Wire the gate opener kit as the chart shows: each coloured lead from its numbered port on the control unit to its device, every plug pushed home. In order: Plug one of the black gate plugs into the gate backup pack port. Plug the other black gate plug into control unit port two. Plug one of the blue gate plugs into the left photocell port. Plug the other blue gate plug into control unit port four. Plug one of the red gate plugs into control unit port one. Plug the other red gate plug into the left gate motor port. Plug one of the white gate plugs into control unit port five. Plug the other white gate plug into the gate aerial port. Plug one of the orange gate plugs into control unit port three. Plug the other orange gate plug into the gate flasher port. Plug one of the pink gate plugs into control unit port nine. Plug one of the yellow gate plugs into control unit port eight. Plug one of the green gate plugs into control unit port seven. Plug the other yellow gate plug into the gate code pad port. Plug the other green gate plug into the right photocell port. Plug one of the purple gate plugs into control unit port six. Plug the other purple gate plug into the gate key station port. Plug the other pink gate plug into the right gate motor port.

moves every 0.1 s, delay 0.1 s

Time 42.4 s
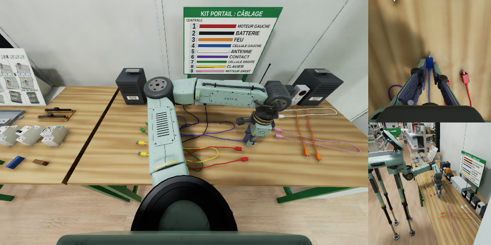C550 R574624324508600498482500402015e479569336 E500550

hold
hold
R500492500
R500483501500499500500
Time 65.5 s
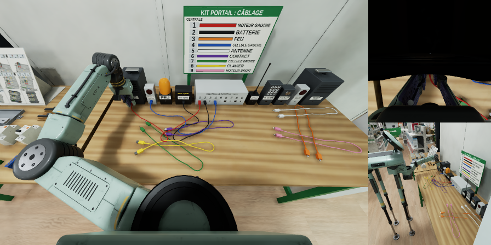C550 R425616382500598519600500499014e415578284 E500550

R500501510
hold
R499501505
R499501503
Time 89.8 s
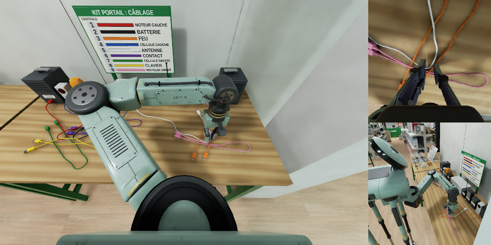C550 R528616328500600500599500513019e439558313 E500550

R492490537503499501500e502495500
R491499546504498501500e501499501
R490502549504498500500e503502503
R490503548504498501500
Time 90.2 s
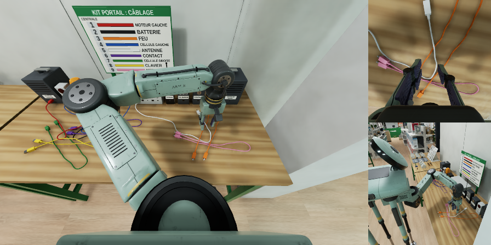C550 R524612347499600505599500515038e440557314 E500550

R490503545505498501500
R492503540505498501500
R494502532504498501500
R495502524504498501500e504499503
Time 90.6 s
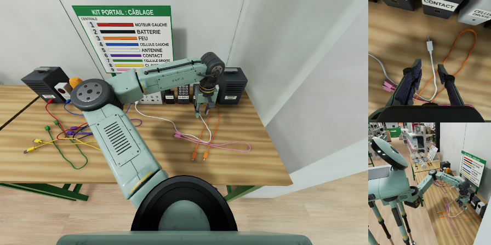C550 R521613364498599510598500518038e442559316 E500550

R497501516e502497501
R498500509503500500500
hold
R500501500
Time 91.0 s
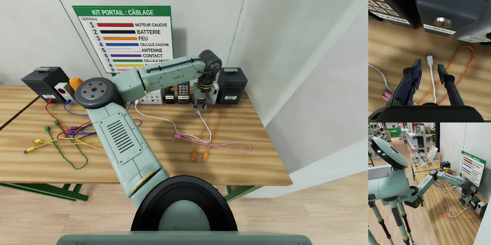C550 R520614369497599514598500519038e442558316 E500550

hold
hold
hold
R502508499500496500485
R503515498500493500500
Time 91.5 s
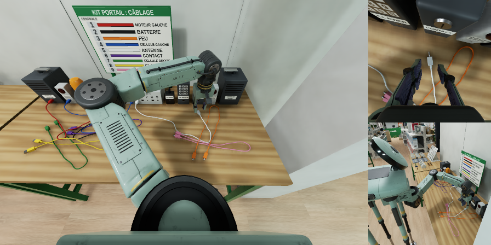C550 R520614369497599514598500520038e443559317 E500550

R503518498500492500500
R501517499500492500500
R500513499
R500507500500499500477
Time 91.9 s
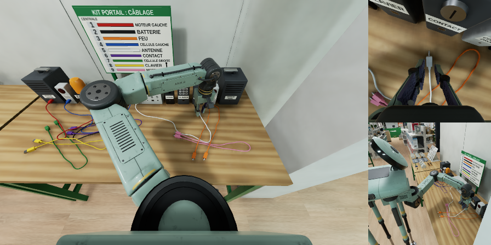C550 R521622368496599513595500531023e443562318 E500550

R500503500
R501502500
hold
hold
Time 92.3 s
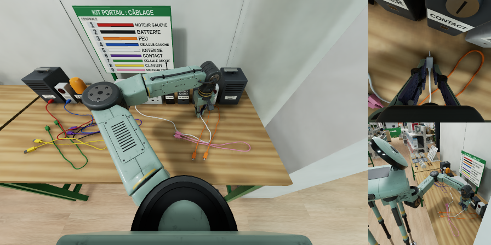C550 R521623368495599513595500531014e443562318 E500550

hold
R500493500
R499483500e500489497
R492471500500502500500e496484492
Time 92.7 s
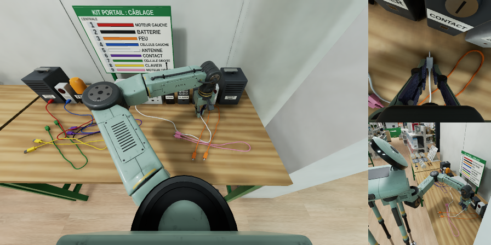C550 R521621368496599513595500531014e443560318 E500550

R482465500500504500500e490485487
R470466501500507500500e482488480
R461472501499508500500
R453481501499509500500
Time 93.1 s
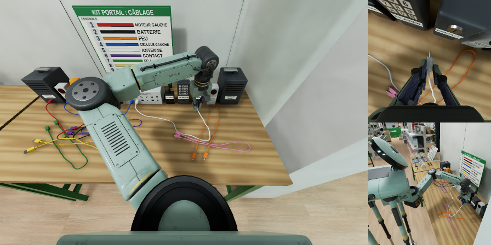C550 R511607369497599514597500523014e436555310 E500550

R451491501500509500500
R451504500500509501500e474509471
R454515501500509501500e477512473
R458522505500509501500e481516478
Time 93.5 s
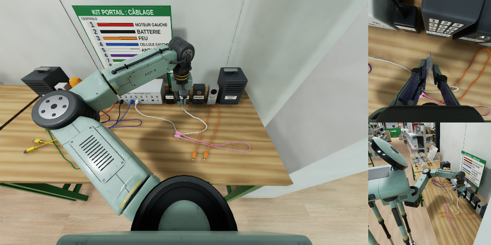C550 R488606369499599514600500509014e425559298 E500550

R465524509500508500500
R479520513500506500500
R490515515500504501500
R497510512
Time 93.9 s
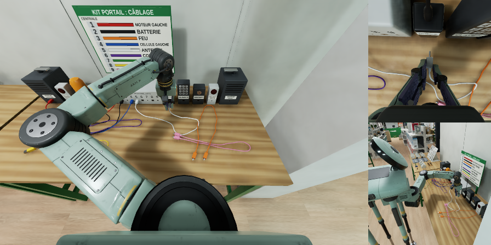C550 R478614373501599514600499499014e422566296 E500550

R500506508
hold
hold
hold
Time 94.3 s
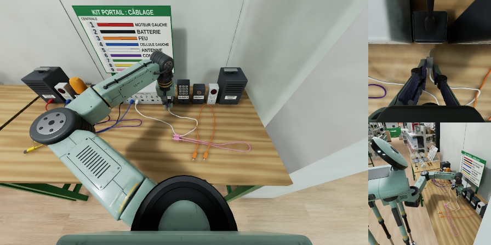C550 R478616376500599514600500499014e423567297 E500550

hold
hold
R500500504
R500500507
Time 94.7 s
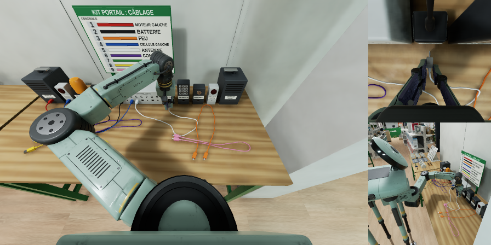C550 R478616377500599514600500499014e423567297 E500550

R500500508
R500500507
R500500506
R500500506
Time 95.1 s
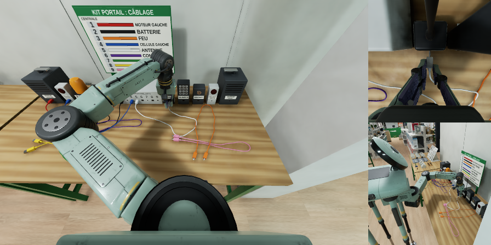C550 R478616380500599514600500499014e425567299 E500550

R500500508
R500500509
R500500509501500500500
R500500509
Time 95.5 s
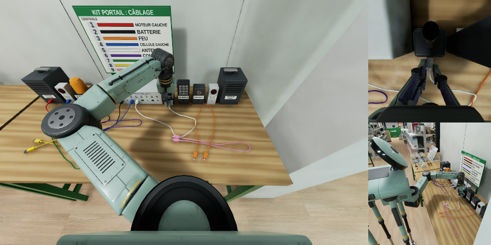C550 R478616383500599513600500498014e426567302 E500550

R500501509e502497502
R500501509
hold
R500501505
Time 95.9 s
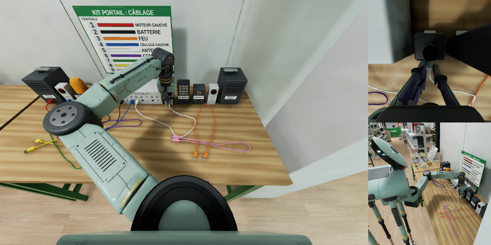C550 R478616384500599512600500499014e427566303 E500550

R500501503
R500501501
R500500500
R500500499
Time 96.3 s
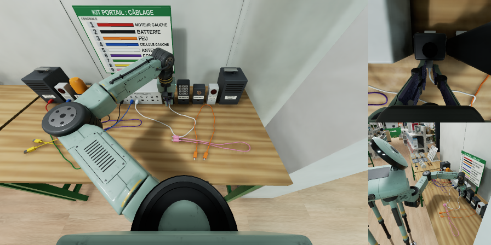C550 R478616383500599514600500499014e426567302 E500550

hold
R500500499
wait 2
R500500499500500500510
R500500499500500500505
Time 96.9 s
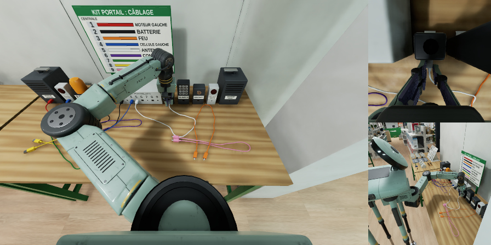C550 R478616383500599514600500499014e426567301 E500550

hold
hold
R500496498
R500488495
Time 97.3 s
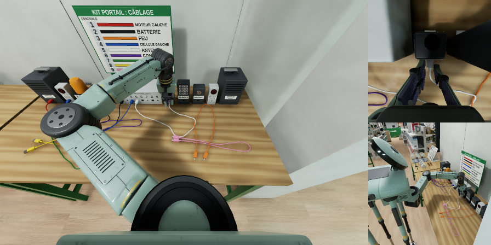C550 R478616383500599514600500499019e426566301 E500550

R500482490
R500480483
R499481477499500500519
R499483474e491489482
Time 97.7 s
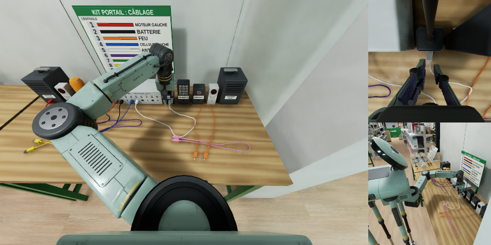C550 R478608376500599514600500499020e424563297 E500550

R500485473e491489481
R500486472
R500487474
R500490480
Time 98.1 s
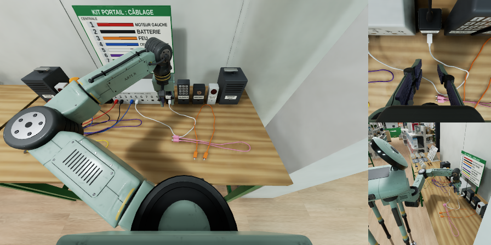C550 R478601364500599514600500499038e420559289 E500550

R500494487
hold
R500500499
hold
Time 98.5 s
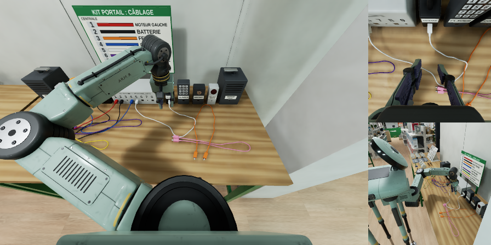C550 R478600361500599514600500499038e419559287 E500550

hold
B500501500
B500506500
B500513500
B500520500
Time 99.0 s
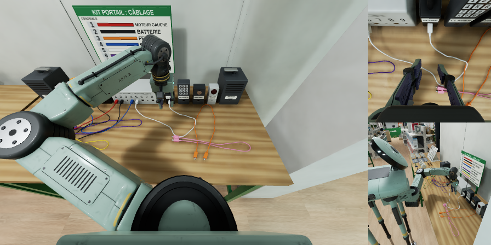C550 R478600361500599514600500499038e418559287 E500550

B500526500
B500531500
B500535500
B500539500
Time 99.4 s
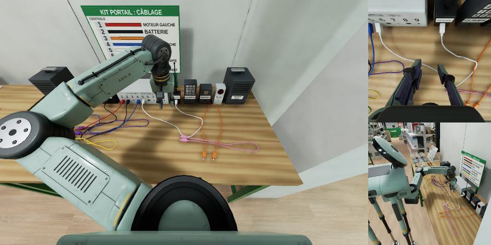C550 R478600361500599514600500499038e419559287 E500550

B500540500
B500541500
B500540500
B500538500
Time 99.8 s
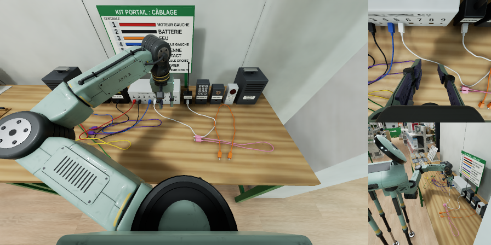C550 R478600361500599514600500499038e417559287 E500550

B500534500
B501531500
B501526500
R500500500 B500521500
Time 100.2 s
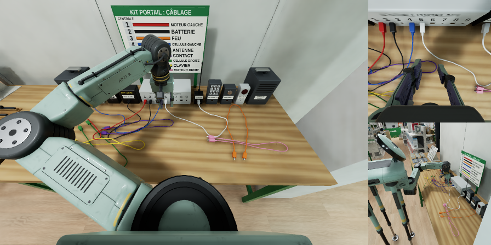C550 R478600361500599514600500499038e419559287 E500550

B499513500
B500506500
hold
hold
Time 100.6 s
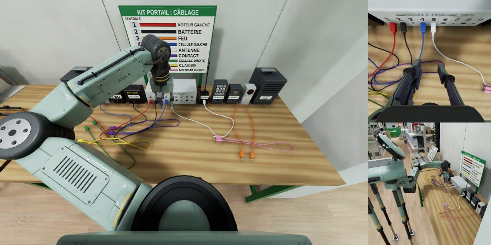C550 R478600361500599514600500499038e419559287 E500550

hold
hold
hold
R509500495500508500500
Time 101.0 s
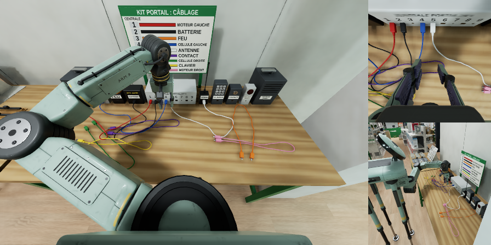C550 R478600361500599514600500499038e419559287 E500550

R518500489500516500500
R524500485500523500500
R526500484499528500500e502506507
R527500484499530500500e504504509
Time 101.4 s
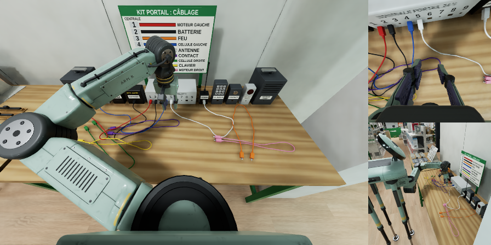C550 R487600355504599513595500468038e419562289 E500550

R528500484499531500500
R527500484499530500500
R526500484499530500500
R527500484499530500500e507505514
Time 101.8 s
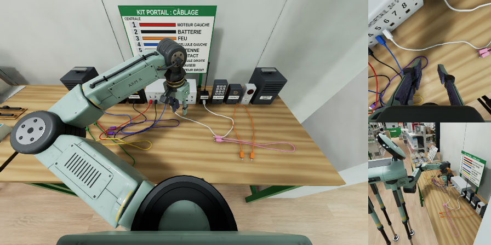C550 R497600349508599509575500434038e422565294 E500550

R527500484500530500500
R527500484500530500500
R527500484499530500500e511496515
R527500484499530500500e511487512
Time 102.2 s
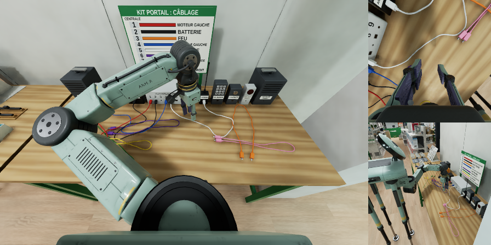C550 R510600341511599504532500405038e426565301 E500550

R527500484500530500500e513493515
R527500484500530500500e517500520
R527500485500529500500e518504522
R527500484500530500500e520506523
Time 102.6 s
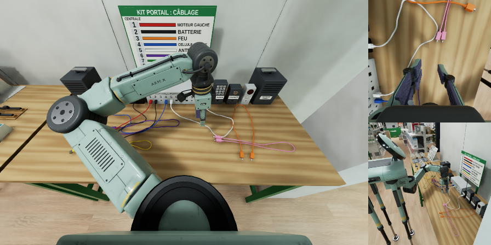C550 R520600335511599499493500400038e432564308 E500550

R527500484499530500500e522504523
R527501485499529500500e521492518
R527501485500530500500e521485515
R527503483501530500500e525493518
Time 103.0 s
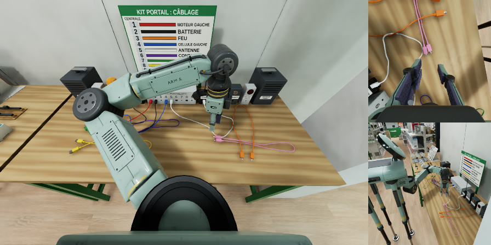C550 R534600327509599494446499416038e442561317 E500550

R528505484500530500500e526502521
R527508485500530500500
R526511485500530500500
R525514485500530500500
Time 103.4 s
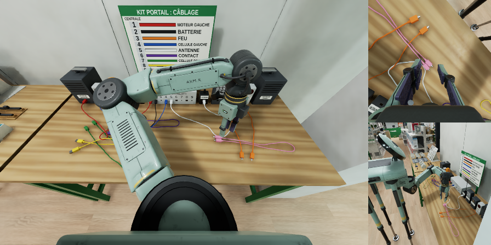C550 R545603321505600491414499448038e454564326 E500550

R523514486500528500500e527509516
R514509492500518499500e516504508
R504503497e505502502
Re500503500
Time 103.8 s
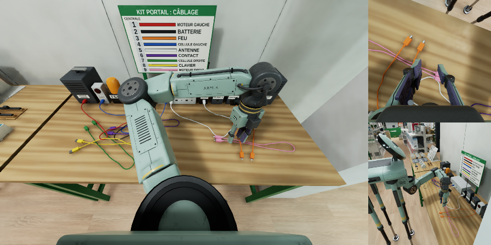C550 R551607317502599490403500474038e462566330 E500550

hold
R502501499500502500500
R510507494501512500500
R519513489501523500500
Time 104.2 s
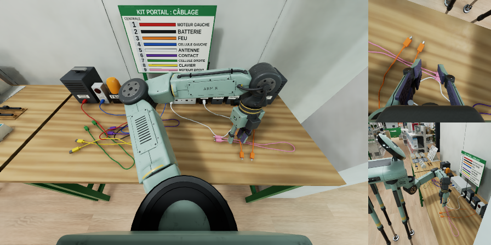C550 R552608316502600490403500477038e464568331 E500550

R521514488500527500500e529507511
R519512489500526500500e523498508
R513508492501520500500e517486503
R508504495501514500500e510488501
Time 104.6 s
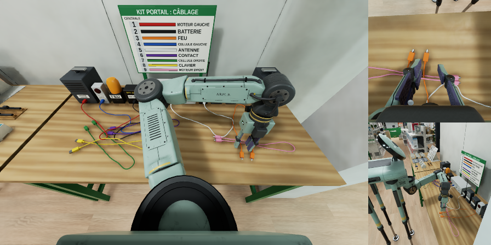C550 R561614311498600491401499517038e475567335 E500550

R504502497500508499500
hold
hold
hold
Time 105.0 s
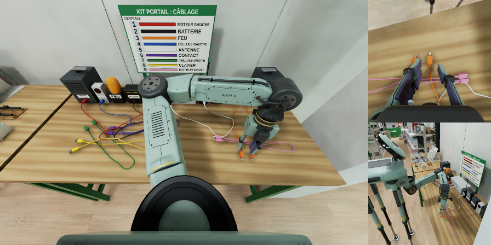C550 R562614310498600491403500524038e476566335 E500550

hold
R500507500500500500485
R500514500
R500518501
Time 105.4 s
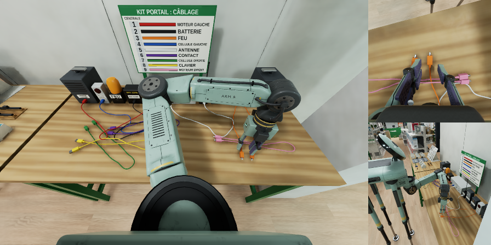C550 R562618310498600491403500524030e476568335 E500550

R500516501
R500512500
R500507500500500500477
R499504500
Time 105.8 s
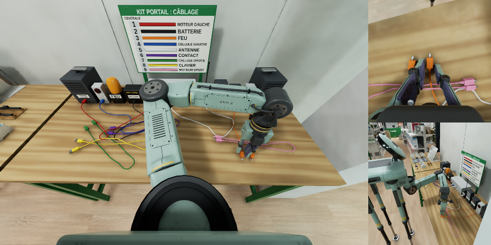C550 R562622310498600491403500524020e475571335 E500550

hold
R500501500
hold
hold
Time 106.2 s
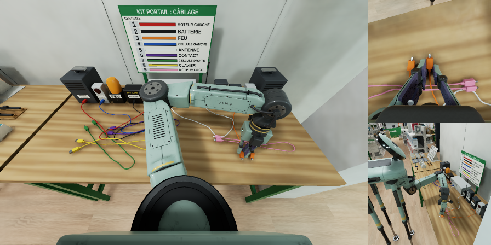C550 R562622310498600491403500524014e475571336 E500550

R500492500
R499482501500499500500e498489499
R495473503500493500500e493481496
R489468507500485500500
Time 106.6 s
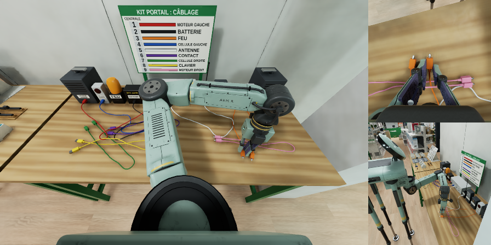C550 R561616311498600491402500520014e474567335 E500550

R482469511500477500500
R477473514500472500500
R473478517500470501500e466484483
R470482518499470501500e465485480
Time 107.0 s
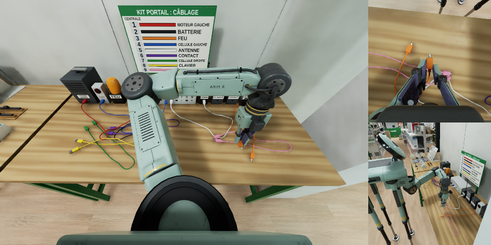C550 R550603318502600491403500476014e462560329 E500550

R469487518499470501500e465490479
R468491519500470500500e465493477
R467495520500470500500e465495475
R466498521500469501500
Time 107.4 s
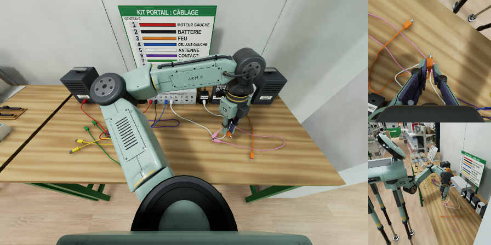C550 R536600326506600493424500436014e446557319 E500550

R466500521500469501500
R468500520501470501500e474495475
R467500520501470501500e476494474
R467500520500470501500e477495474
